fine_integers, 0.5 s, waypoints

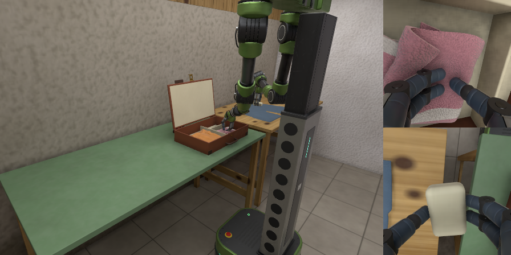R 385 -535 202, -1 0 -100, -18 98 0, 41, tips 0 -29 145, 12 29 146, -12 30 146. L 462 -204 39, 30 0 -95, 95 0 30, 5, tips 0 12 145, 12 -10 147, -12 -10 146. Base. Camera -458 1186 665, 63 -69 -35, -73 -68 2
38461,-53504,20173,2787,-31226,-9,4104,0,-2869,14496,1151,2928,14604,-1151,2961,14633,46170,-20375,3922,20545,20603,3191,494,0,1179,14515,1152,-1046,14678,-1152,-1005,14625,0,0,0

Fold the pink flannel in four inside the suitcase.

38482,-53517,20187,2788,-31225,-9,2623,0,-1760,14199,1152,1948,14351,-1151,1985,14435,43440,-20359,3835,21378,21431,1734,855,0,1149,14539,1151,-1365,14794,-1152,-1288,14725,4,-13,0
